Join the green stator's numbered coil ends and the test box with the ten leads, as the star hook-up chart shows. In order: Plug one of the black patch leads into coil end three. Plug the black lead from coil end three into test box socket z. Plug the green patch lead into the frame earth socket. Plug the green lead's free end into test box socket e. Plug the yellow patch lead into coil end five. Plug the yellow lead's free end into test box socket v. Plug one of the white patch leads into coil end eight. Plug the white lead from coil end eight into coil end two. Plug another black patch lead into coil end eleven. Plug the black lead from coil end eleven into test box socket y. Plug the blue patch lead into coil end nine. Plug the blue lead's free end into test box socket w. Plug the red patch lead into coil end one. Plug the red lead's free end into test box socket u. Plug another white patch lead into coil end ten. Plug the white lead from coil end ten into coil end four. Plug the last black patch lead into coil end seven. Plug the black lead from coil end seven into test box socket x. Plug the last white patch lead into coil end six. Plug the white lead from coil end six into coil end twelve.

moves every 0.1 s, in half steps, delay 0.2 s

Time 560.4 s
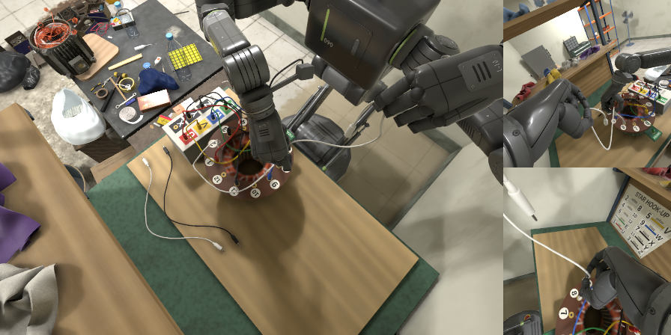C568 R513638308538592507502507400002t518533607i519555608m507545563r490542556l478542551e473615402 L543584303466593515588526539000t518461607i519448608m507455563r490457556l478458551e623612292

R432556480495496509500 L431554482512474499500
R461580489496496507500 L463578489512474499500
R488584496496496507500 L490584497510476498500
R504572497 L506572497507482499500
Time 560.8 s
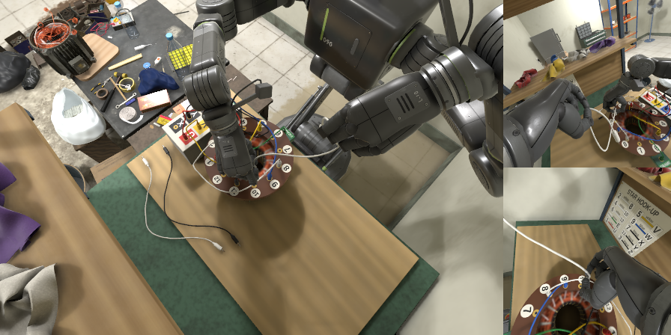C568 R495646303533594506505504400002t518533607i519555608m507545563r490542556l478542551e474618400 L525592298464592517580520557000t518461607i519448608m507455563r490457556l478458551e613611291

R510546494 L507546495
R507520495 L505520496
hold
R499496502
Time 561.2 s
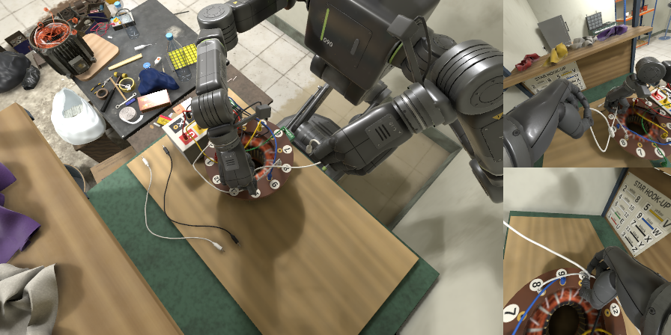C568 R496659301531595505507503400002t518533607i519555608m507545563r490542556l478542551e473626400 L525605296463591518573517566000t518461607i519448608m507455563r490457556l478458551e618618290

hold
hold
hold
L503496504
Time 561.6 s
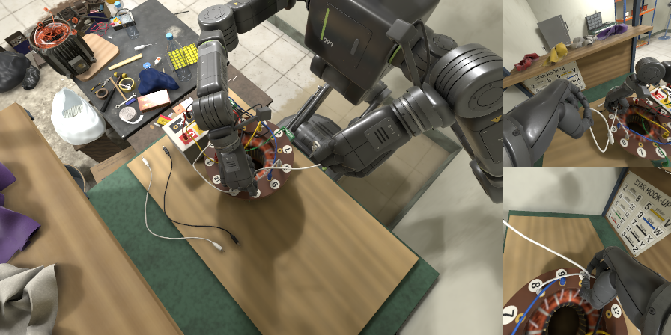C568 R496659301531595505507503400002t518533607i519555608m507545563r490542556l478542551e473627399 L525606296463591518574517565000t518461607i519448608m507455563r490457556l478458551e618619290

R503496504 L504496502
hold
hold
L500498504
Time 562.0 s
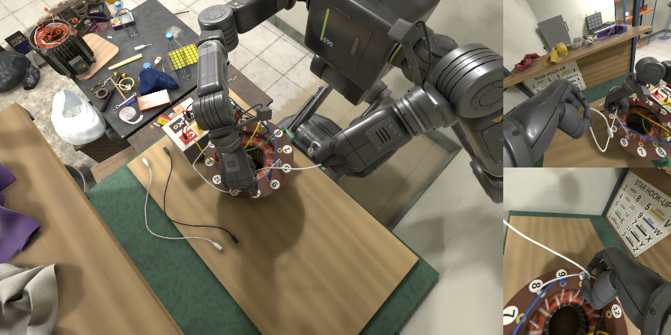C568 R496659301531595505507503400002t518533607i519555608m507545563r490542556l478542551e473627399 L526606296463591517574517565000t518461607i519448608m507455563r490457556l478458551e619619290

hold
hold
hold
hold
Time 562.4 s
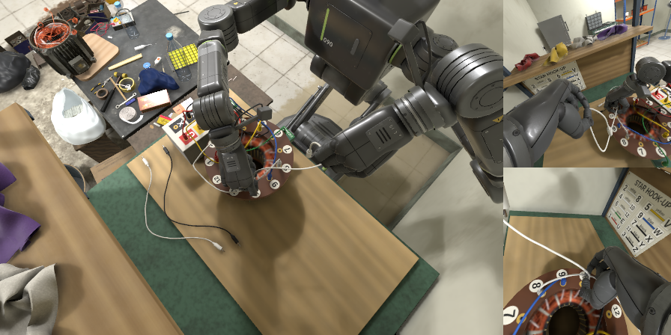C568 R496659301531595505507503400002t518533607i519555608m507545563r490542556l478542551e473627399 L526606296463591518574517565000t518461607i519448608m507455563r490457556l478458551e619619290

hold
hold
R498506504504500500500
R498516504507500499500
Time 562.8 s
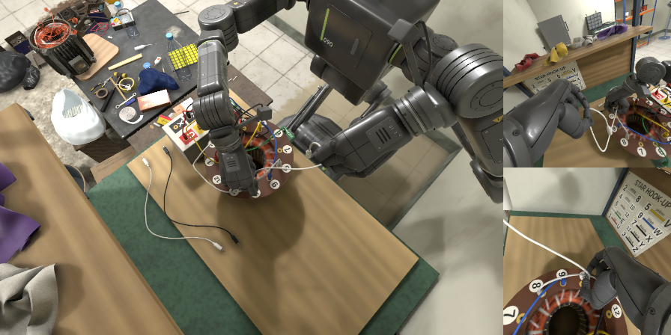C568 R496659301531595505507503400002t518533607i519555608m507545563r490542556l478542551e473627399 L526606296463591518574517565000t518461607i519448608m507455563r490457556l478458551e619619290

R498520504e507500488
R498518504
R498508504
hold
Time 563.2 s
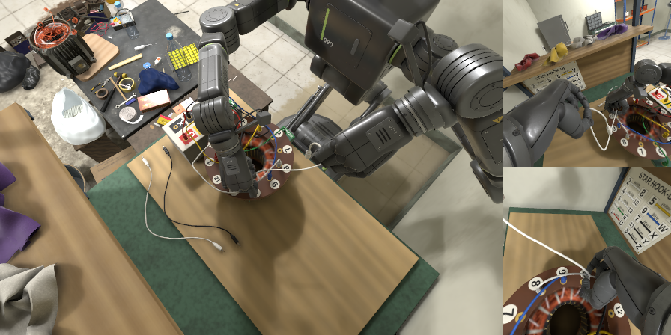C568 R496663301531595509507507400002t518533607i519555608m507545563r490542556l478542551e474627398 L526606296463591518574517565000t518461607i519448608m507455563r490457556l478458551e619619290

R501500503502500501500
hold
hold
hold
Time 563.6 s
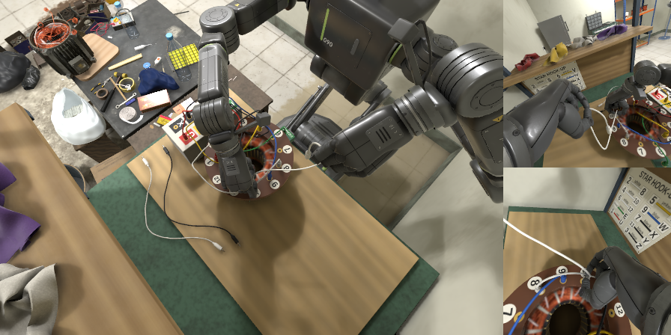C568 R495663301531595509507507400002t518533607i519555608m507545563r490542556l478542551e474627398 L526605296463591517574517565000t518461607i519448608m507455563r490457556l478458551e619619290

hold
R500506504t503522486i504480486r499501500
R500512504t504528480i506475480
R500516504t504528479i506475479
R499518506t504529479
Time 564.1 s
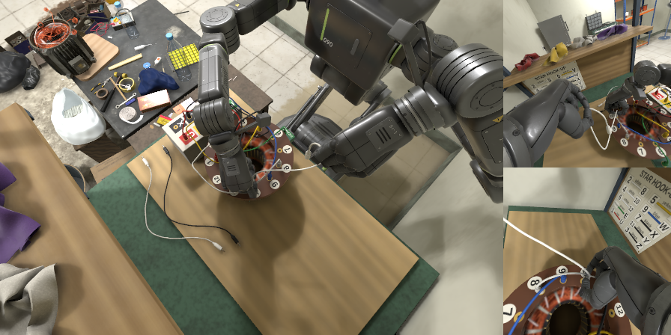C568 R496664301531595509507507400002t518533608i519555608m507545563r490543556l478542551e474628398 L526606296463591518574517565000t518461607i519448608m507455563r490457556l478458551e619619290

R497524505t503529478
R496524507
R498524508i506476482
R496520512502500501500t498520485i505477485
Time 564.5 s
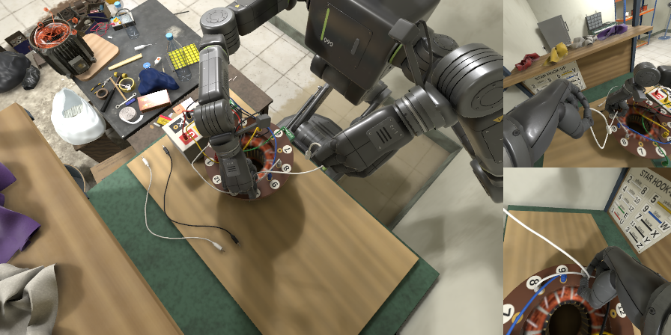C568 R496665301531595508507506400000t523535607i519554606m507545563r489543556l478542551e474629398 L526606296463591518574517565000t518461607i519448608m507455563r490457556l478458551e619619290

hold
R489504508t499522483i506477482
Rt499524481i506476480
Rt499524480i506476479
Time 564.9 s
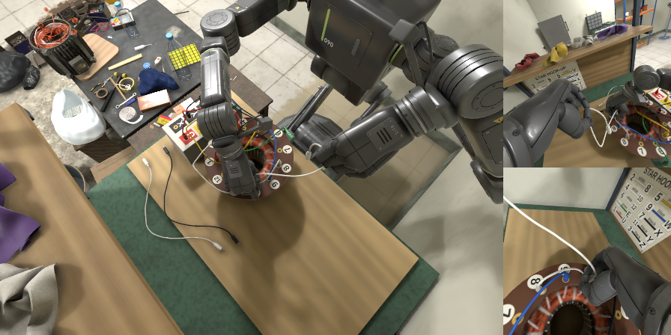C568 R497668301531595509507507401000t524541606i519551607m507545563r489543556l478542551e474630399 L526606296463591518574517565000t518461607i519448608m507455563r490457556l478458551e618619290

R490502506t499523481i506477480
R489500503t498515489i503485489m500499503r501499502l501499503
R490498502t496503497i501498497m500499507r500499504
Rt494492500i499510500r500498505l501498507
Rt493484501i498518500l500499504
